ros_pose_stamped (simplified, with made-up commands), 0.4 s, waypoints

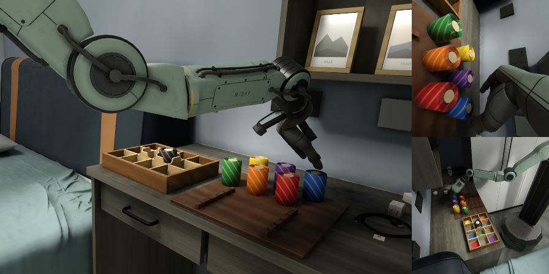R 698 -515 114, 23 -57 -79, 93 38 0, 44, tips 19 13 149, 20 99 150, 8 53 89, -14 49 79. Camera -85 -465 311, 94 27 -21, 29 -96 6
pose: {position: {x: 0.6984, y: -0.5152, z: 0.1145}, orientation: {x: 0.527, y: 0.784, z: -0.182, w: 0.272}}
gripper: {position: 0.0436}
thumb: {thumb_x: 0.0195, thumb_y: 0.0130, thumb_z: 0.1487}
index: {index_x: 0.0196, index_y: 0.0988, index_z: 0.1502}
middle: {middle_x: 0.0079, middle_y: 0.0526, middle_z: 0.0892}
ring: {ring_x: -0.0136, ring_y: 0.0486, ring_z: 0.0794}

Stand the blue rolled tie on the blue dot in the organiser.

pose: {position: {x: 0.6968, y: -0.5342, z: 0.1099}, orientation: {x: 0.525, y: 0.783, z: -0.186, w: 0.276}}
gripper: {position: 0.0438}
thumb: {thumb_x: 0.0194, thumb_y: 0.0132, thumb_z: 0.1487}
index: {index_x: 0.0196, index_y: 0.0984, index_z: 0.1502}
middle: {middle_x: 0.0079, middle_y: 0.0524, middle_z: 0.0890}
ring: {ring_x: -0.0135, ring_y: 0.0485, ring_z: 0.0792}
